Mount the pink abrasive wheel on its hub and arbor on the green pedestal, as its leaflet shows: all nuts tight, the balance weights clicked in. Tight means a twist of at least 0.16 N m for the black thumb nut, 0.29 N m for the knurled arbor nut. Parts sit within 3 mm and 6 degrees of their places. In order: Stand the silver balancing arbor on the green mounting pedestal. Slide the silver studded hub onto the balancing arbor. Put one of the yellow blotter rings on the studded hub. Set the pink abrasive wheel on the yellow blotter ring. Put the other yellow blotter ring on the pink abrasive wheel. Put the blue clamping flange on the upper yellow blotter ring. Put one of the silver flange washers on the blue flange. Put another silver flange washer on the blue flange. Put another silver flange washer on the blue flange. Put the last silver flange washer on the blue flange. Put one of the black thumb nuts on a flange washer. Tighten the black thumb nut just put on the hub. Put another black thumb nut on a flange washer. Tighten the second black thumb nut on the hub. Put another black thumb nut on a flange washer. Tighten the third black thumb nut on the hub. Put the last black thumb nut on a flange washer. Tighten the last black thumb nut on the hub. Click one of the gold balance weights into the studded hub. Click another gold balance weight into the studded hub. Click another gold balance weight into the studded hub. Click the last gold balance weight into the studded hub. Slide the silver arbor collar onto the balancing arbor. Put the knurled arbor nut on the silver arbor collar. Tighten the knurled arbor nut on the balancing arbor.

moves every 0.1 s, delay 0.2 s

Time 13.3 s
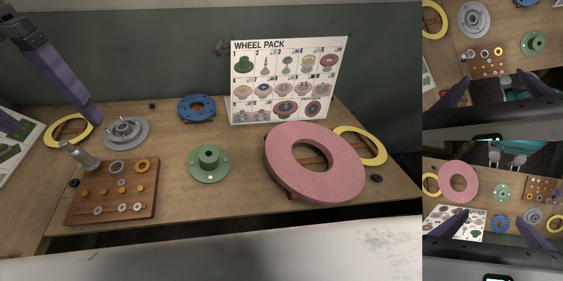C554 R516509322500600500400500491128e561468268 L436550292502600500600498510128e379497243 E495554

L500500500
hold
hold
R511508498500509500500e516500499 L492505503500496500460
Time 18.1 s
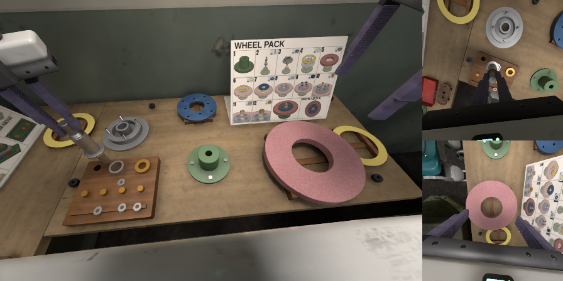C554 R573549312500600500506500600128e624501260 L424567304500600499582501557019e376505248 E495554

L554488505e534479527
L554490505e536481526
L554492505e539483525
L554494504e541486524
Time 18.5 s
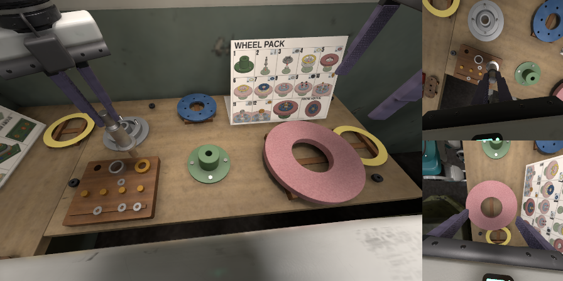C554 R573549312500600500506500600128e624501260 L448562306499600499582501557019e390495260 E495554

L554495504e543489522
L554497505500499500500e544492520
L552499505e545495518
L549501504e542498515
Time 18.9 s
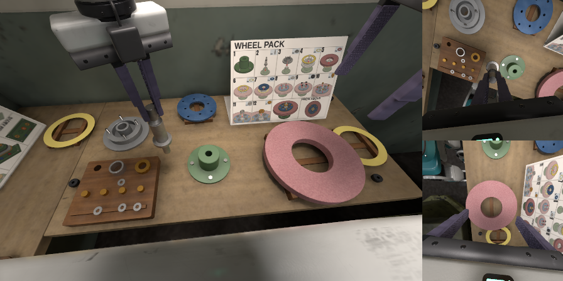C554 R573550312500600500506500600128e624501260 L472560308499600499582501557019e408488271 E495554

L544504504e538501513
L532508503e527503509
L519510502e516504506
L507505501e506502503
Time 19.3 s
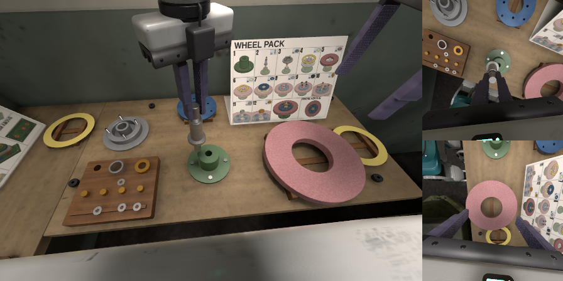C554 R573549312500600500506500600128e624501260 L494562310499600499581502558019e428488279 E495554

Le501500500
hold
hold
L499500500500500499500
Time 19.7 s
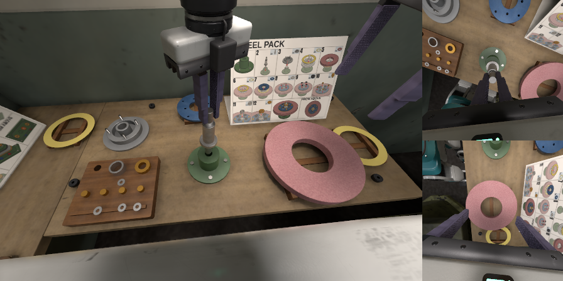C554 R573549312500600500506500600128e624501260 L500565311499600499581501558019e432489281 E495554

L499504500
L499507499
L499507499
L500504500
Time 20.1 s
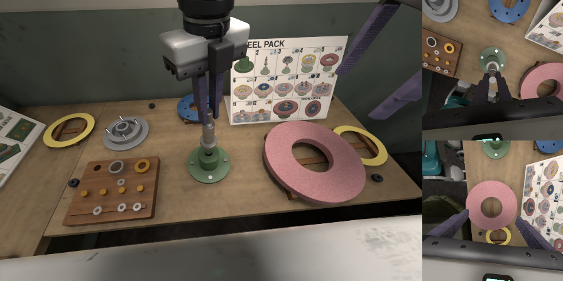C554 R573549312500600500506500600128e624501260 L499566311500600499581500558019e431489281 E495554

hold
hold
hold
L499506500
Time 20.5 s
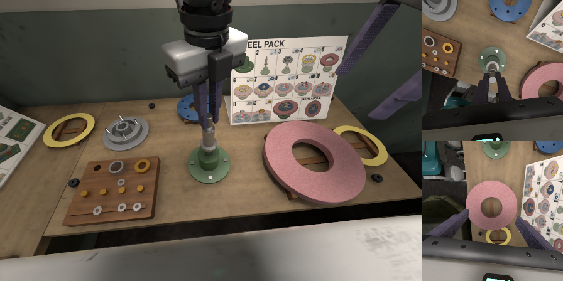C554 R573549312500600500506500600128e624501260 L499569311500600498581501558019e431491282 E495554

L499514500
L500519501
L500518500e502505504
L500515500e502503503
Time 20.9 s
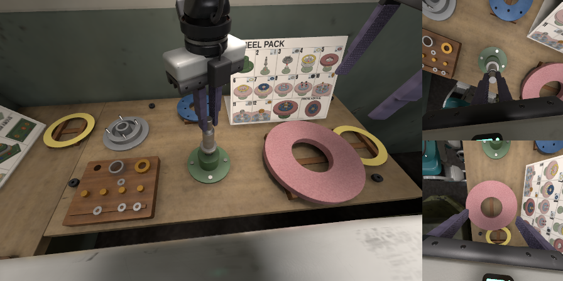C554 R573549312500600500506500600128e624501260 L499573311501600499581500558019e431492283 E495554

L500511500e501503503
L500505500e501502501
Le501499499
hold
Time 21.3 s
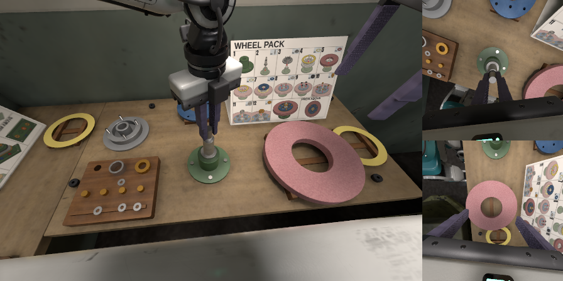C554 R573550312500600500506500600128e624501260 L499581311500600499581501558019e432495285 E495554

hold
L500498500
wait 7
L500497500500500500513
L500500500
hold
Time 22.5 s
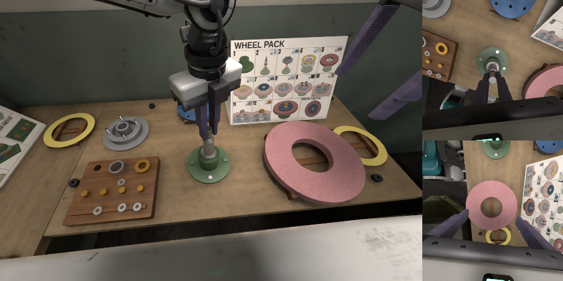C554 R573550312500600500506500600128e624501260 L499581311500600499581500558019e432495285 E495554

hold
hold
hold
L500489500
L497478501500500500525
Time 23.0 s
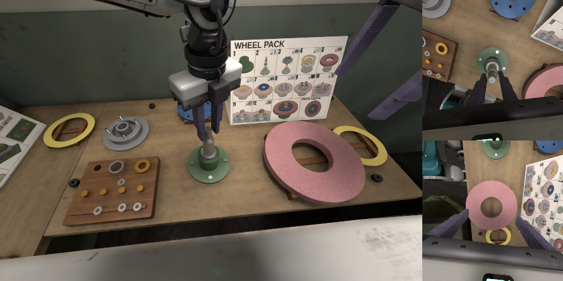C554 R573550312500600500506500600128e624501260 L499581311500600499581500558032e432495285 E495554

L482481507500496500500
L465490514500492500500
L456501518500491500500e469502493
L454510519500491500500e470505493
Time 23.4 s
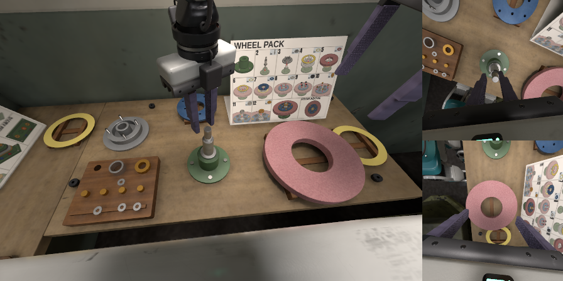C554 R573550312500600500506500600128e624501260 L493574313501600499579500562032e428493283 E495554

L454514519500491501500e471508494
L453515519500490501500e473510495
L453515519500490500500e474510494
L454515519500490500500
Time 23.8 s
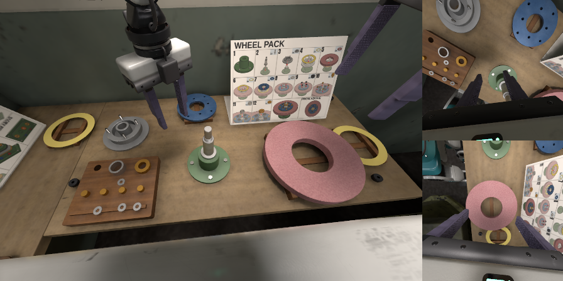C554 R573549312500600500506500600128e624501260 L473578322501600499569500572057e414495280 E495554

L454515519501490501500
L454515519501490501500
L454515519500491501500
L454516519500491501500e487511496
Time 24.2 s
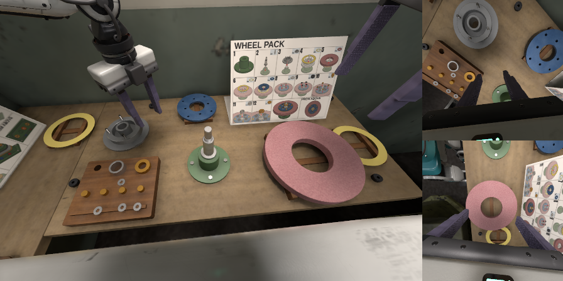C554 R573550312500600500506500600128e624501260 L452585330501600499557500582057e403500277 E495554

L455516518501490501500e486516498
L457515518501491501500e484521498
L458517517500491500500e489519500
L462519516500492500500
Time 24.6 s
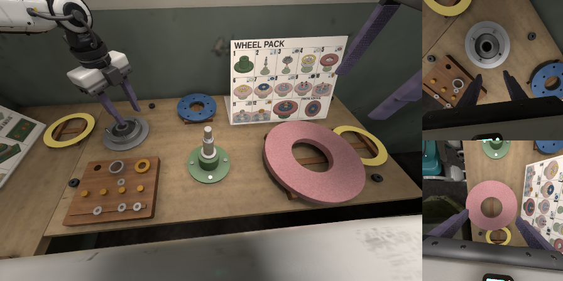C554 R573549312500600500506500600128e624501260 L431592338500600499544500590057e396507275 E495554

L473519512501494501500
L483518507501496501500
L492510503
hold
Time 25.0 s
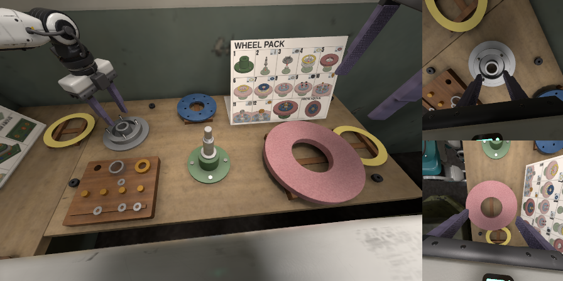C554 R573550312500600500506500600128e624501260 L417601344500600499534501594057e392515276 E495554

L500500501
hold
L500501500
L500507500
L500514499
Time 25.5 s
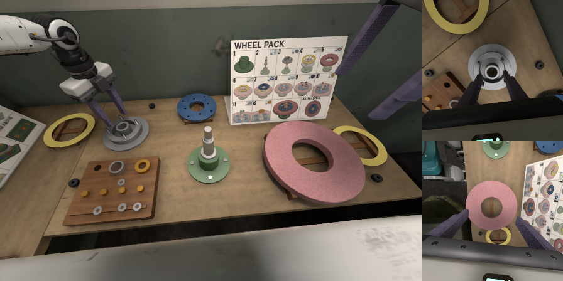C554 R573550312500600500506500600128e624501260 L416602345500600500534500594057e392516276 E495554

L500517499
L500516500
L500516500501501500500e497512501
L500515500e496513500
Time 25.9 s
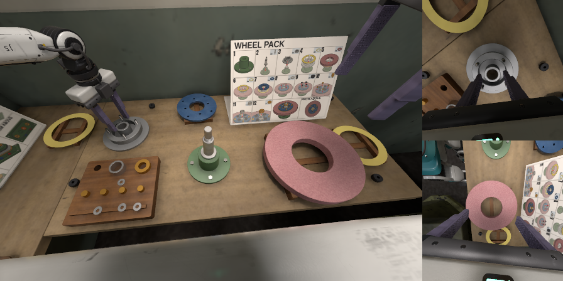C554 R573550312500600500506500600128e624501260 L416608345500600500534500594057e392518277 E495554

L500514500
L500512500
L500508500
hold
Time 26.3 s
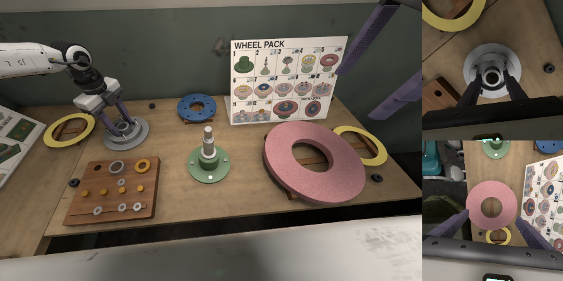C554 R573549312500600500506500600128e624501260 L416615345500600500534500594057e391523278 E495554

hold
L500500500500500500460
L500500500500500500460
L500500500500500500460
L500500500500500500460
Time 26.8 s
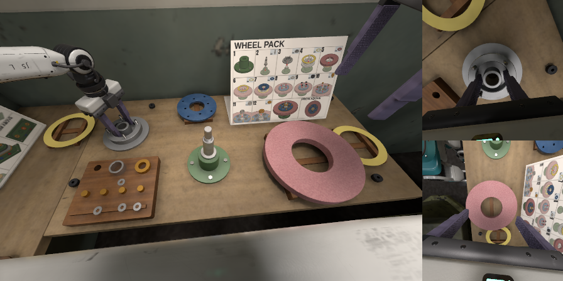C554 R573549312500600500506500600128e624501260 L415616345500600501534500594057e391524278 E495554

L500500501500500500490
L500500500500500500490
L500500500500500500490
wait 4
L503489500
L507477498
L517463495501502500500
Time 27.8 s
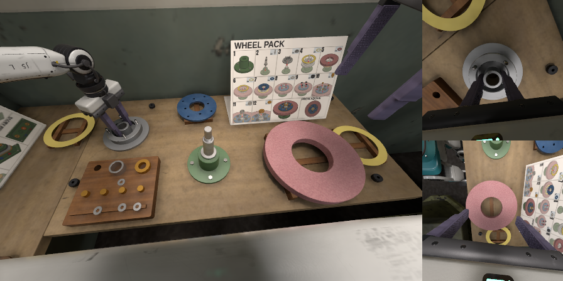C554 R573549312500600500506500600128e624501260 L415616345500600500534500594046e391524278 E495554

L528455489501504500500
L535455486500504500500
L538459485500504500500
L539462484500505500500e510477499
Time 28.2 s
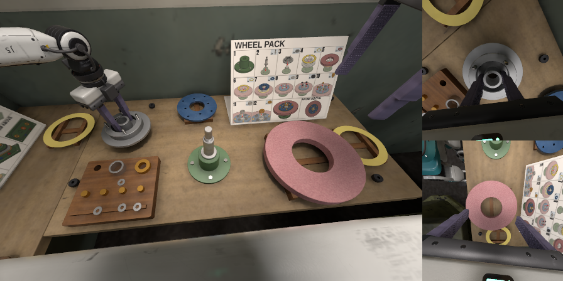C554 R573549312500600500506500600128e624501260 L423604342499600501537500593046e391518276 E495554

L539462484500505499500e512478500
L539462484500505499500e513480501
L539463484500505500500e515481502
L540463484500505500500e518480502
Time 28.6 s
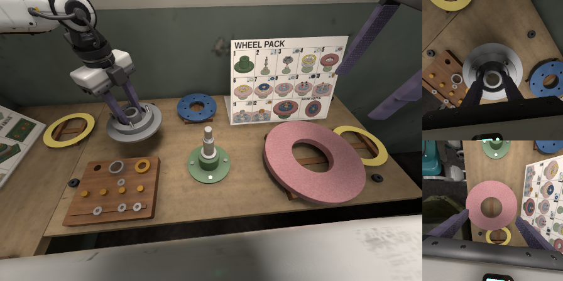C554 R573549312500600500506500600128e624501260 L440588335500600500543500590046e395508275 E495554

L540463483500505500500e519481502
L540463483500505500500e521480502
L541465483500505500500e523481502
L542469483501505499500e525483502
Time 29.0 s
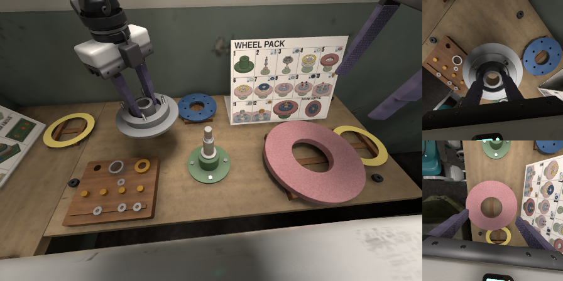C554 R573549312500600500506500600128e624501260 L457573328499600500550500586046e403500276 E495554

L544474482500505499500e527484502
L546483481500505500500e531487504
L548494481501505500500e532492506
L545507482500505500500e530497508
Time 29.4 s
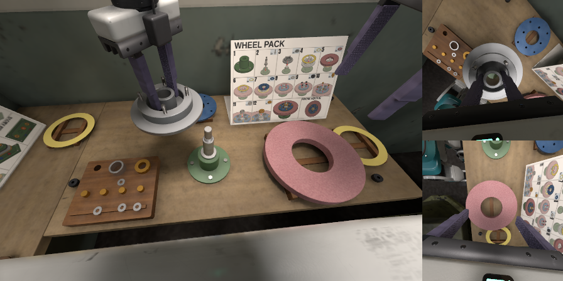C554 R573550312500600500506500600128e624501260 L476560320500600500557500582046e414492278 E495554

L539517484500504499500e527502509
L524527489500503499500e516507509
L509532495e507511509
L501528499e502510507
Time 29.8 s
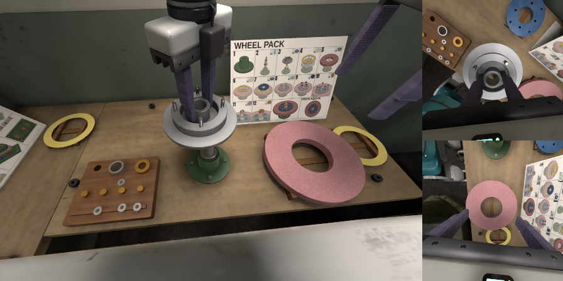C554 R573550312500600500506500600128e624501260 L496564312500600501563500578046e428491281 E495554

L499520500e501508505
L500509500e501504503
Le501501501
hold
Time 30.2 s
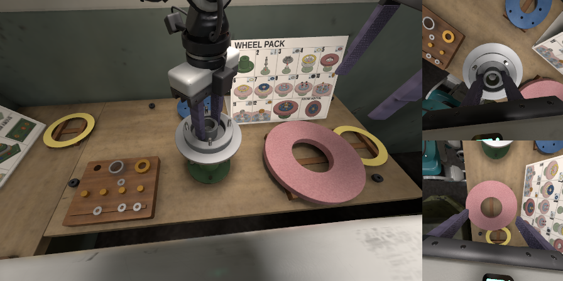C554 R573549312500600500506500600128e624501260 L499577311500600501564499577046e430495284 E495554

hold
hold
L499498499500501500500
L499500499
L499503499499501500500
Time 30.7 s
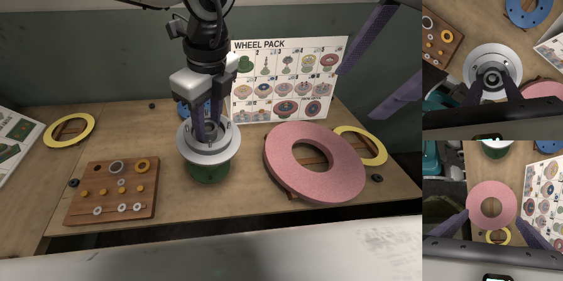C554 R573549312500600500506500600128e624501260 L499578311500600501564500577046e430496285 E495554

L500504499
L500502499
hold
hold
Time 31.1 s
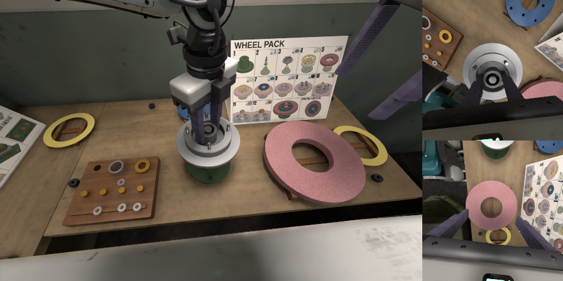C554 R573549312500600500506500600128e624501260 L499581311500600500565500576046e430497286 E495554

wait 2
L500504499
L499512500
L499516500
L499515499
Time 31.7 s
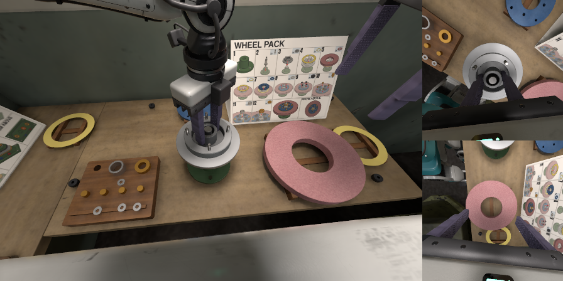C554 R573549312500600500506500600128e624501260 L499582311500600500565500576046e430498286 E495554

L499515499e503505503
L499514500e503505503
L499512500e502505503
L499508500e502503502
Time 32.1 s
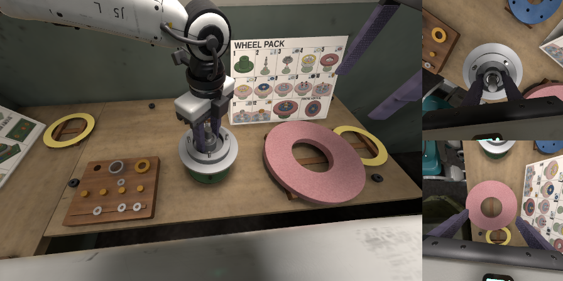C554 R573549312500600500506500600128e624501260 L499591311500600500565500576046e430501288 E495554

L499502500e501501501
Le500500500
hold
hold
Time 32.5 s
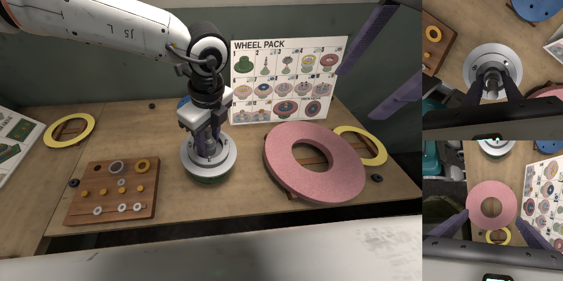C554 R573550312500600500506500600128e624501260 L498596311500600500565500576046e431504289 E495554

L500497500
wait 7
L500497500500500500510
L500500500
hold
hold
hold
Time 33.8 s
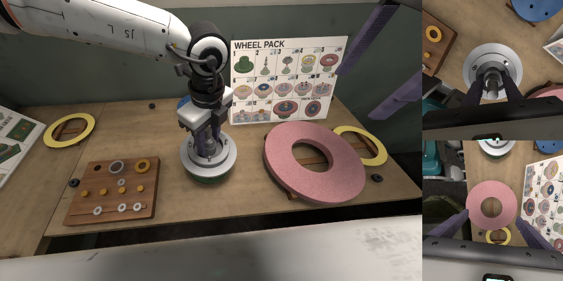C554 R573550312500600500506500600128e624501260 L499596311500600500565500576046e431504290 E495554

hold
hold
hold
R509508505500498500460 L500488499
R519518511500497500460 L499474500
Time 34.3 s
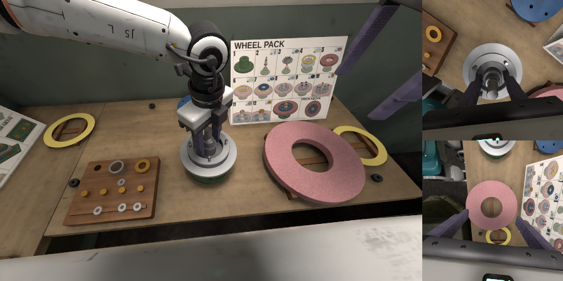C554 R573550312500600500506500600128e624501260 L499596311500600500565500576056e431504290 E495554

R527526515500496500460 L494463503
R532530519500495500500 L489456506
R534532520500495500500 L481454509
R535533520501494499460 L475457511e482485486
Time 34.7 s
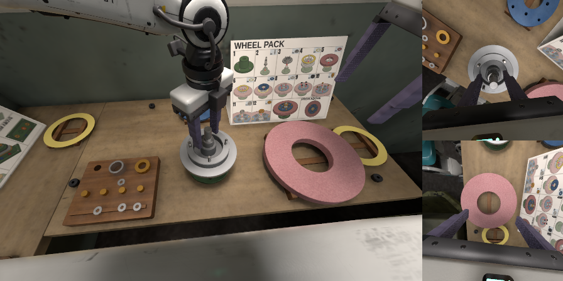C554 R583558318500600500500500600120e627506260 L497583312500600500565500576056e429500287 E495554

R535534521501494499460 L471459513e482486486
R535534521500495500473e504516502 L468461511
R535533521501494500500e504521504 L464465505
R535533521501494499500 L460470497
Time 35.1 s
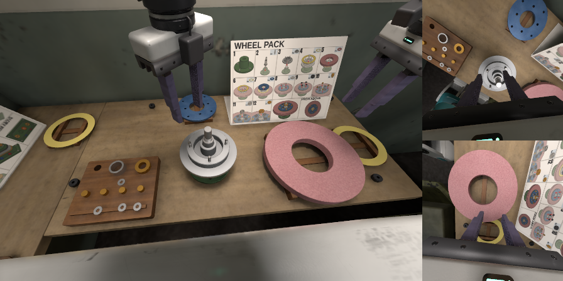C554 R598574327499600499492501600042e630515260 L485564317501600500565500576056e421494281 E495554

R535533521501495499500 L456478488
R534532521501494499500 L454485482
R534533520501494499500 L455491476
R533533520501495500500 L457496472e463504469
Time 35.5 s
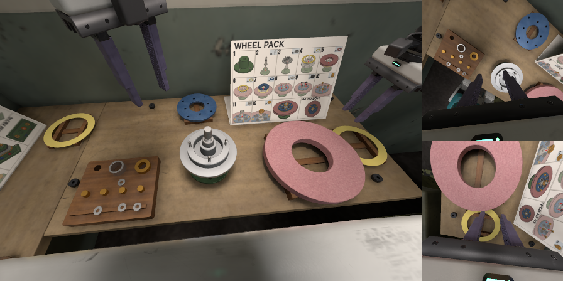C554 R614589336500600499483501599042e631521262 L467552314501600500565499576056e407491273 E495554

R530533519501495500500 L457499470
R527532517501496499500 L457500470
R519528513501497499500 L458500470
R511522509 L460500471
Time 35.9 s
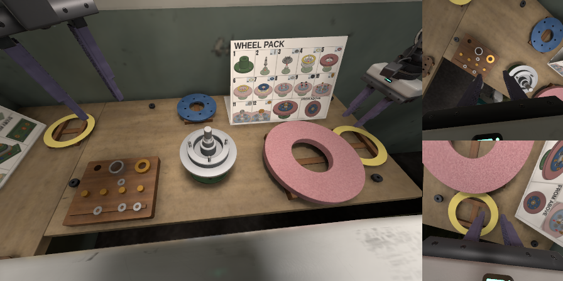C554 R629604344499600499475501597042e628525269 L447550302501600501565499576056e389494259 E495554

R505512505501499500500 L468500476e479514472
L478501483
L489501492
R500500501501500499500 L496500498
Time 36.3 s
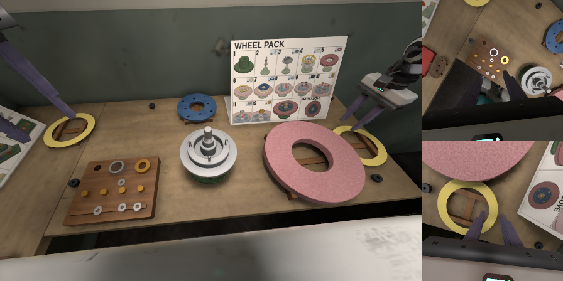C554 R633612347500600499473501596042e625528274 L432550290501600501565499576056e376502245 E495554

hold
hold
R499507499
R499515499500500501500
